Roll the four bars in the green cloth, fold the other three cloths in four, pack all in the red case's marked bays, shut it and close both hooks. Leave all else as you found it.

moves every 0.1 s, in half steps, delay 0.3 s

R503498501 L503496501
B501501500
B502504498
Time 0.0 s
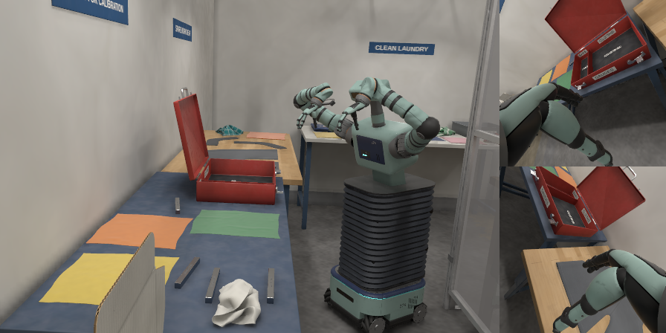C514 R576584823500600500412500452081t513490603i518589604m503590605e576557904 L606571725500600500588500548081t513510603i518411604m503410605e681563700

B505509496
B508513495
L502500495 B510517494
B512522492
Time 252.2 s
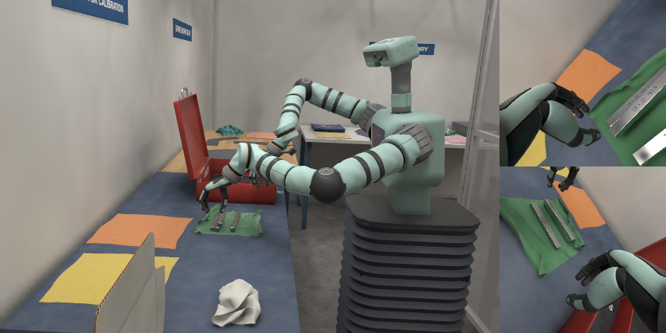C514 R515612643508600501403508479024t513521604i518558605m503558605e556530709 L477617583500600500600500492030t513482605i518440606m504439605e553580528

hold
hold
hold
hold
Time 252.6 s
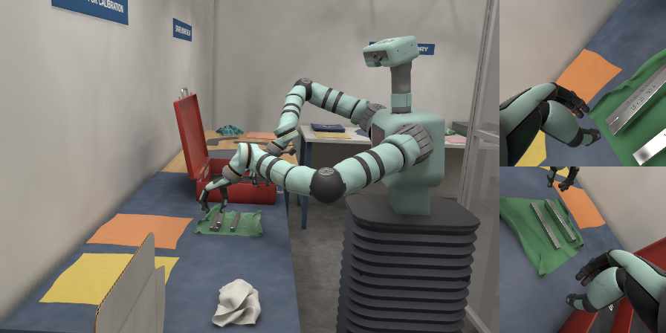C514 R515612643508600501403508478024t513521604i518558605m503558605e556530709 L477617583500600500600500492030t513482605i518440606m504439605e553580528

hold
hold
hold
hold
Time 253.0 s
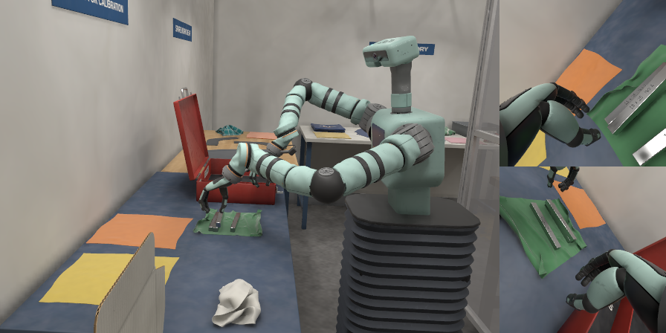C514 R515612643508600501403508479024t513521604i518558605m503558605e556530709 L477617583500600500600500492030t513482605i518440606m504439605e553580528

hold
hold
hold
hold
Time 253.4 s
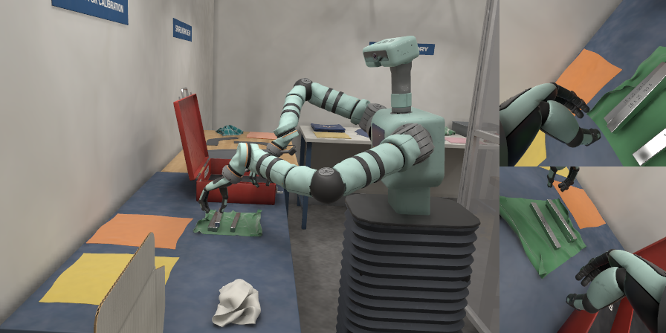C514 R515612643508600501403508478024t513521604i518558605m503558605e556530709 L477617583500600500600500492030t513482605i518440606m504439605e553580528

hold
L497500520t500502500i500498500m500498500
L491504542500498500500
L487508555500496500500t500504500i500496500m500497500
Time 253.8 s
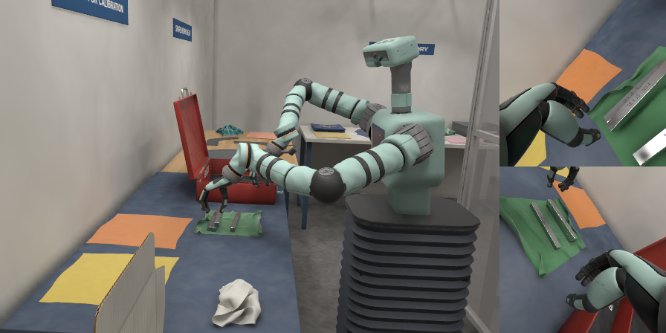C514 R515612643508600501403508478024t513521604i518558605m503558605e556530709 L477617583500600500600500492030t513482605i518440606m504439605e553580528

L486510562498496501500t500502500i500498500m500499500
L488510556t500503500i500497500m500497500
L494512545501498502500t500501500i500499500m500499500
L499514529501496502500
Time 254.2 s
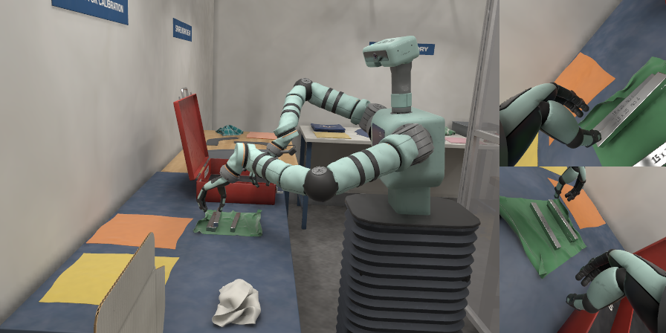C514 R515612642508600501403508479024t513521604i518558605m503558605e556530709 L474619592500600500600500493035t513484605i518437606m503437605e550581535

L502518516t500498500i500503500m500502500
L504522511t500494499i499505499
L504524509500498500500t500497500i500503500m500502500
L503520507t500494499i500504499m500502499
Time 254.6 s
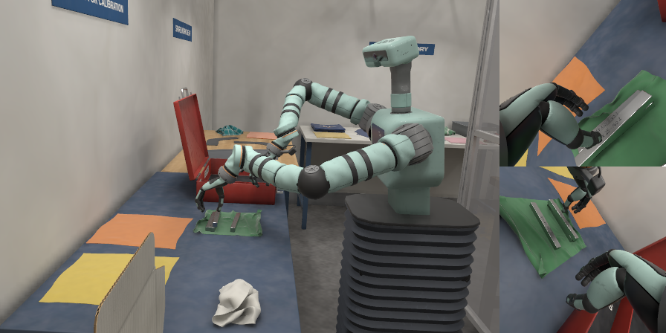C514 R515612643508600501403508478024t513521604i518558605m503558605e556530709 L472623601500600500600500496038t513486605i518435606m503435605e547582545

L503520507t502486497i500509498m500505499
Lt503478494i499515496m500508498
L500514500t504481495i499511497
L497512499t502509503i500492502m500498501
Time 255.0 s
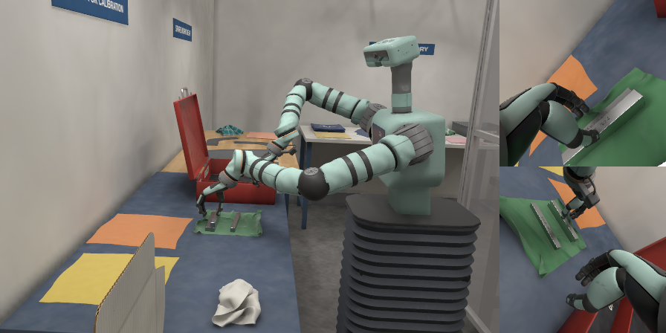C514 R515612643507600501403508478024t513521604i518558605m503558605e556530709 L473627603500600500600500497029t511481604i518440605m503438605e548585547

Lt501518505i501488503
Lt502520505i501488503
Lt502520503i500496500
Lt502510501
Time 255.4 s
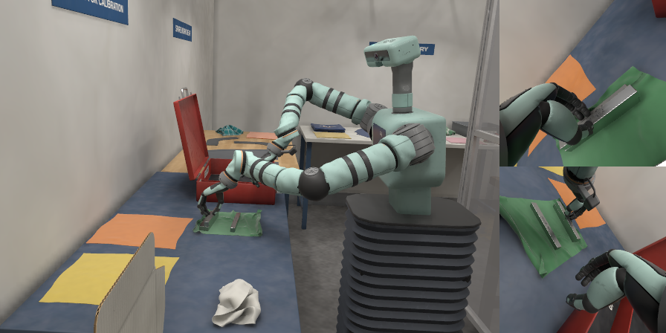C514 R515612643508600501403508478024t513521604i518558605m503558605e556531709 L473628603500600500600500497013t512469601i517446604m503443604e548585548

Lt500495500i500506500m500505500
R506494500500500500500 Lt499493499i500504500
R504496500 Lt499494499i500505500m500505500
Li500506500m500505500
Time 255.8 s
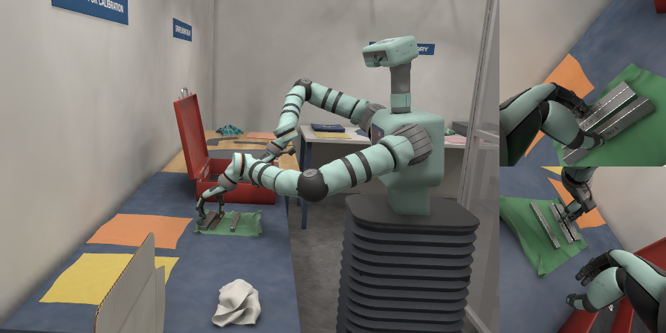C514 R515612643508600501403508479024t513521604i518558605m503558605e556531709 L472630603500600500600500497039t513491605i518439605m503440605e548586548

Lm500505500
Li500505500m500505500
Li500506500m500505500
Li500506500m500505500
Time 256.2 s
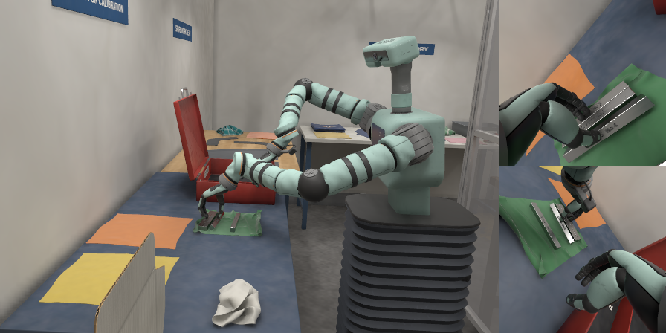C514 R515612643508600501403508479024t513521604i518558605m503558605e556530709 L473629603500600500600500497025t513484605i518446605m503447605e548586548

Li500506500m500505500
Li500506500m500505500
Lt500496500i500503500m500501500
Lt501486498i499507497m500503498
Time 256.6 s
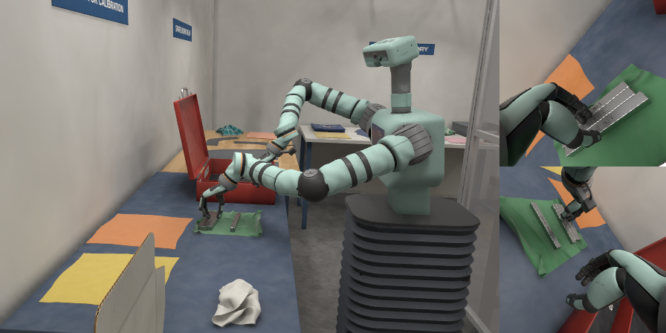C514 R515612643508600501403508479024t513521604i518558605m503558605e556530709 L473629603500600500600500497019t513484605i518452606m503453605e548586548

Lt500495500i500503499m500503500
Lt500494500
Lt500496501
Lt500495500
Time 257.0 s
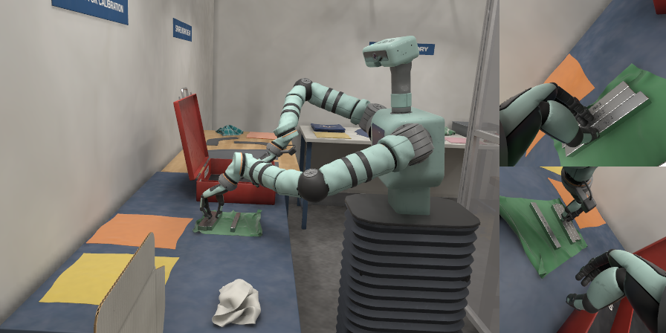C514 R515612643508600501403508479024t513521604i518558605m503558605e556530709 L473629603500600500600500497006t513477604i517459604m503456605e548586548

Lt500494500
Lt500494500
Lt500494500
Lt500494500
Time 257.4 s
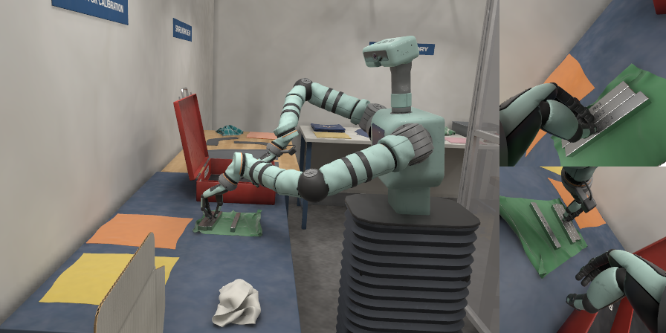C514 R515612643508600501403508479024t513521604i518558605m503558605e556530709 L473629603500600500600500497001t513472605i518459605m503459605e548586548

Lt500494498i500502499m500501499
Lt502482493i499512495m500506497
Lt502478490i498515493m501507496
L503494501t501488495i497509496m501503498
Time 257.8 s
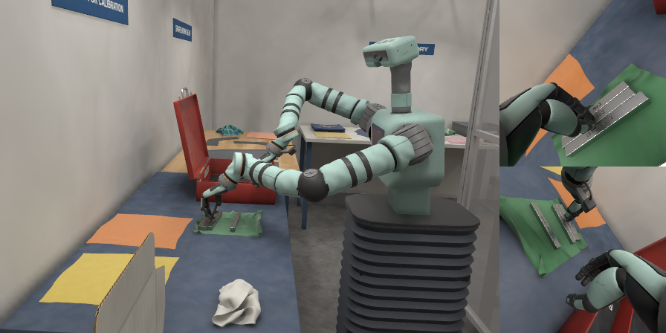C514 R515612643508600501403508479024t513521604i518558605m503558605e556530709 L473629603500600500600500497000t513467605i518458605m503459605e548586548

L504490500t501501500i497499500m500499500
L504488500t501502500m499499500
L506488498t501501500i500501500
L513492499
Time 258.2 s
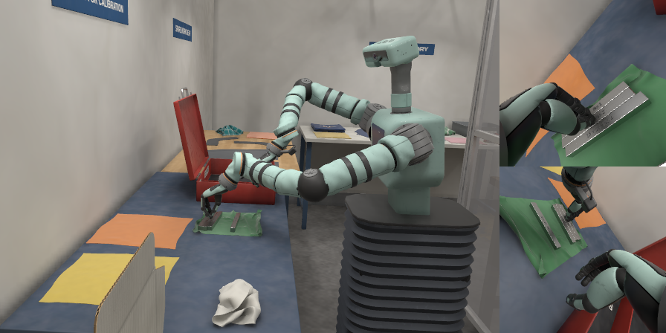C514 R515612643508600501403508479024t513521604i518558605m503558605e556530709 L473629603500600500600500497000t512461603i518460605m504460605e548586548

L525494499500502500500t501501500i500502500e502500484
L539496500500504500500t500501500e507502475
L549498500500506500500i500501500m499500501
L554498500500506500500
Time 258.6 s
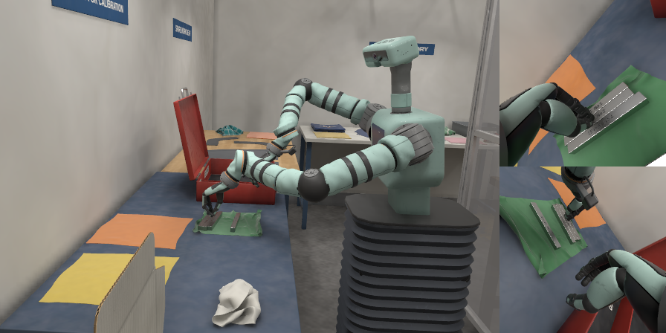C514 R515612643508600501403508479024t513521604i518558605m503558605e556530709 L475627603500600500600500496000t511462603i518458606m503459605e548585547

L549498500500506500500i501500500
L534496499m500499500
L517498500499502498500
hold
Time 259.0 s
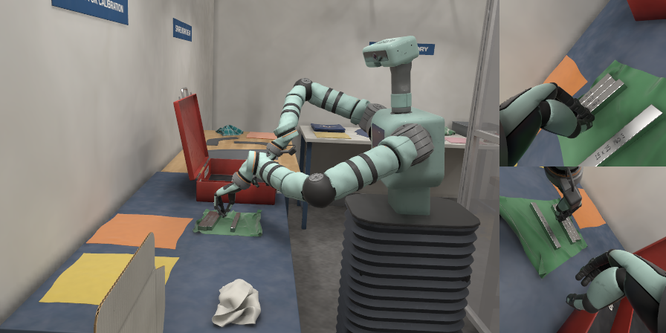C514 R515612643508600501403508479024t513521604i518558605m503558605e556530709 L485627603499600500600501492000t511463603i519458605m502459605e551587540

hold
hold
L496490501t500501500
L490484502500502500500t500503500i500498500m500498500
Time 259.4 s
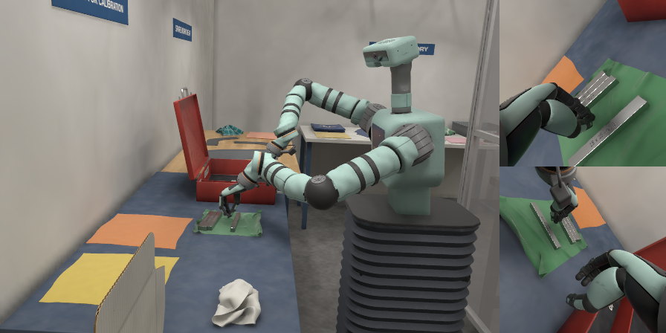C514 R515612643508600501403508479024t513521604i518558605m503558605e556531709 L488628603500600500600500491000t511463603i520458605m503459605e552588538

L484482502t500510501i501491501m500491501
L482482503500502500500t500507501i500493501m500494500
L480482504t500510501i499490500m500491500
L480486504500504500500t501504501i499496500m501496500
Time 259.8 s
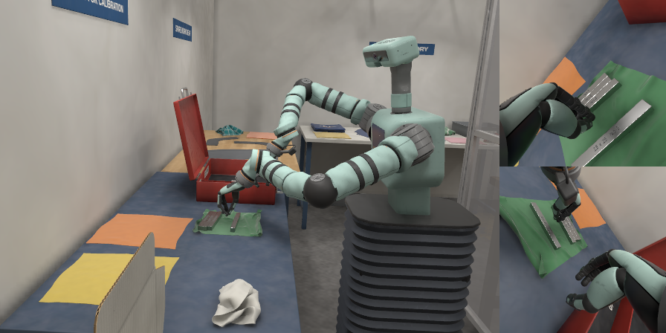C514 R515612643508600501403508479024t513521604i518558605m503558605e556530709 L486626603500600499599500490000t511464602i519458605m503458605e551587538

L479492502t501508501i499492500m501492501
L479494502501502502500t501503500i499497500m500497500
L479496502501502502500t500507500i499493500m500493500
L479498502t501501500i499499499m500499499
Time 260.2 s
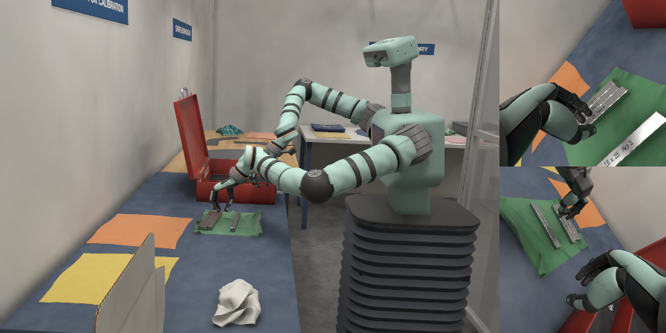C514 R515612643508600501403508479024t513521604i518558605m503558605e556531709 L481623604500600499599499488013t512474604i519448606m503449605e549584541

L481498501500502500500t501506501i500494500m500494500
L482496503500504500500t501502501i500498500m500498500
L484496502t500507500i500493500m500493500
L487496501501502502500t500510500i500489500m500489500
